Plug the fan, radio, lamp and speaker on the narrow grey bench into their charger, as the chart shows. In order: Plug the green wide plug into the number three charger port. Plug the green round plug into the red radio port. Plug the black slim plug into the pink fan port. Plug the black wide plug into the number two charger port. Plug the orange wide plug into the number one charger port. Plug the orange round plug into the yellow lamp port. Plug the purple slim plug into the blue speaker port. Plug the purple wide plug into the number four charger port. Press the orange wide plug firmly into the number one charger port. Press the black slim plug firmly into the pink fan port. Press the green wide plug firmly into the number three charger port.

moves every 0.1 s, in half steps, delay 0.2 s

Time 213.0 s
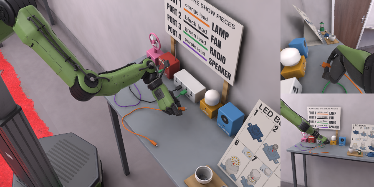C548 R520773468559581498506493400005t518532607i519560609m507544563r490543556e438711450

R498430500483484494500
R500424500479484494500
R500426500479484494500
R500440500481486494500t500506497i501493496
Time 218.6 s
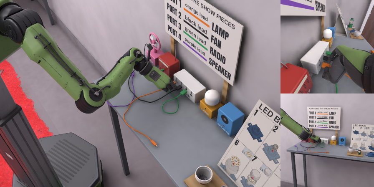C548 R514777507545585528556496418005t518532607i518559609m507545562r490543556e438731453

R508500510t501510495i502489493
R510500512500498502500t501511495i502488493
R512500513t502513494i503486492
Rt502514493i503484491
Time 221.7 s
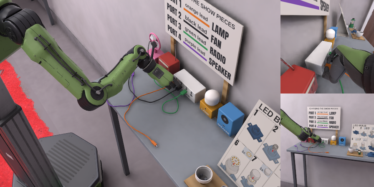C548 R517777510543586527557497418005t519533607i519560608m507545562r490543556e439733458

R498500502505502497500t500499500i500501500
R495502497509504496500t500497500i500502500
R481504486509504494500t500495502i500503500
R470504477508502493500t500497500
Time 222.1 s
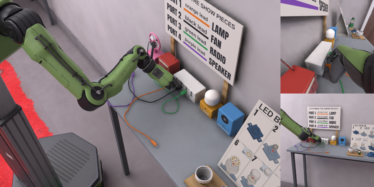C548 R517777510546584529555499417006t519532607i519561608m507545562r490543556e439732456

R477506481t500499500
R489508492i500502500m500500501
R498506502t499501500i499501500m500499505r500498504
Ri499501499m500499506r500499505
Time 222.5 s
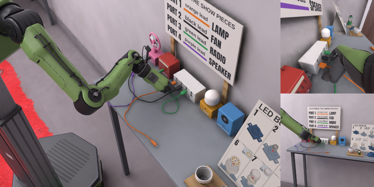C548 R513778506548582532555500416010t519529607i519564608m507545563r490543556e437729450

R500502502500500500500m500499506r500499505
Rr500499503
Rt499504499i500496500m499500506r500499505
R498502502t499505499
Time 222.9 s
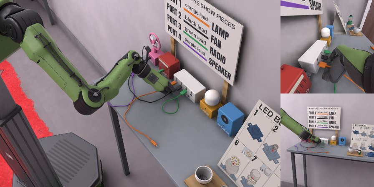C548 R513778506548582532555500416009t518530607i518564607m507544569r490541562e437730450

R497502504498500502500i500495500
Ri500495500m500500501
Ri500494499
Rt500501500i501494499
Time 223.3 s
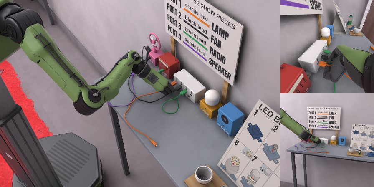C548 R512779506547583531555500416003t517535606i518562608m506544574r490541566e437730451

R502500502t501499499i501497498
R503500505t501505497i502492496m500500498r500500498
R505498505t501510495i502488494m500500497r500500497
R505498505t502512494i502488493m500500497
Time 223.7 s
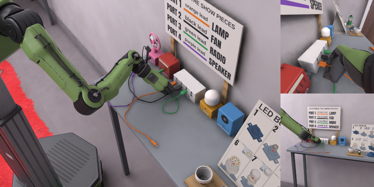C548 R512779506547583531555500416003t517533606i519559608m506544574r490541565e437731451

R507498506t502512494m500500497r500500497
R509498508m500500497r500500497
R512496511m500500497
R514498513i503488493m500500497r500501497
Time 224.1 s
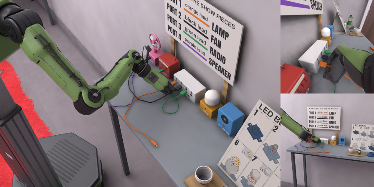C548 R513778507547583531555500416003t516533606i518559608m506544569r490541561e437731451

R516498513
R514498511500500500500i502487493m500500497r500501497
hold
R511502508m500500497r500501498
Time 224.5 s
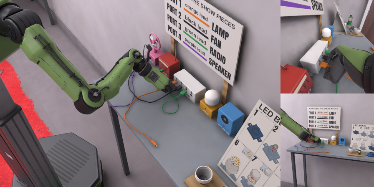C548 R514778508547583531554500416004t515533606i520560608m506544566r490542558e437732453

hold
hold
R507502504m500501499
R505500503
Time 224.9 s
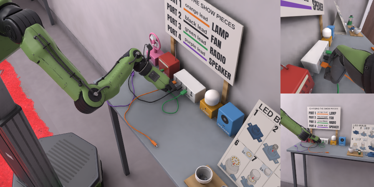C548 R514778508547583531555500416004t514533607i518560608m506544563r490543556e438732453

hold
R506500501
R506500499500500498500
R508500502
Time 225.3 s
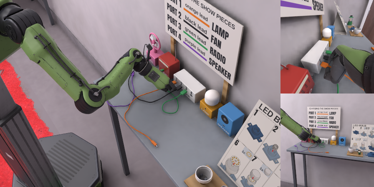C548 R514778508547583531555500416005t514533607i518560608m506545563r490543556e438731453

R511502504500500500500
R513502507
R514502511500500502500
R516500513
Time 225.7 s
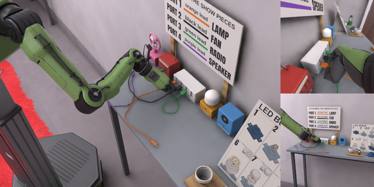C548 R514777508547582531555500416005t514533607i518560608m506545563r490543556e438731453

R516500511
hold
hold
hold
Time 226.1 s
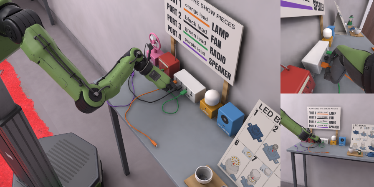C548 R515778508547583530554500416005t514533607i518560608m506545563r490543556e438732454

R509500506
R507500504
R508500502500498498500
R508502500
hold
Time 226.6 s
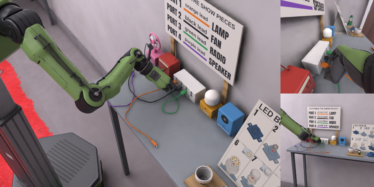C548 R515777508547583531555500416005t514533607i518560609m506545563r490543556e438731453

R510502500
R514502503
R515504507
R514504509
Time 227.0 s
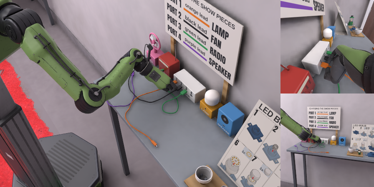C548 R515777508548582531555499417005t513533607i518560609m506545563r490543556e438731453

R516502510500500502500
hold
hold
hold
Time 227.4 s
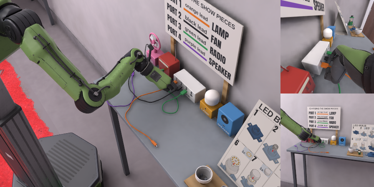C548 R515777508547583530555499417005t513533606i518560609m506545563r490543556e438732454

hold
hold
hold
hold
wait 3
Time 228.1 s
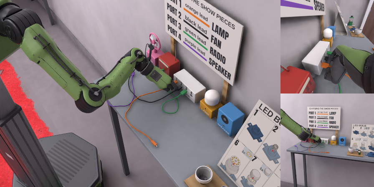C548 R516777508547583530555499416005t513533606i518560609m506545563r490543556e438732454

hold
hold
R507502504500500500500t503506498i501494497
R500500500t500499500i500500501
R498500498t500498500i500501500
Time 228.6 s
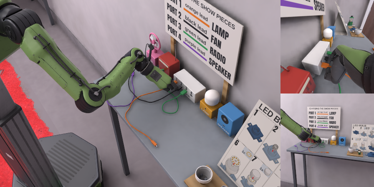C548 R515777508547583530555499417005t513533606i518560609m506545563r490543556e438732454

R495498497500500500500
R493486496498500498500
R493476492499502494500t500501500
R503480476504502489500t501502500i500501500m500500501r500500501
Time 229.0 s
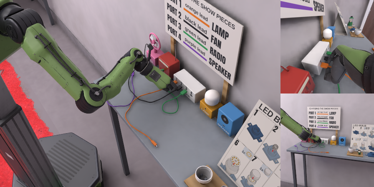C548 R515776508548582530555498417007t513531606i518561609m506545563r490543556e438730452

R512490464512500484500t503501500i500501499m500499505r500498505
R516506464513498488500m500498507r500499505
R516518473509498494500t503500500m500498508r500499505
R511524486504500501500t502500500m500500506r500499505
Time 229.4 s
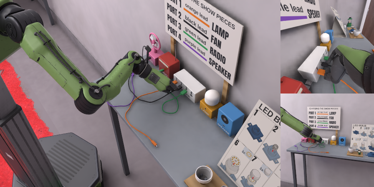C548 R517774501555576535555499416006t515532607i518562608m506543567r490541560e440721444

R505524497499500504500m500501504
R500516502497500504500m500501502r500499503
Rt501500500i500499500m500500502
Rm500500501
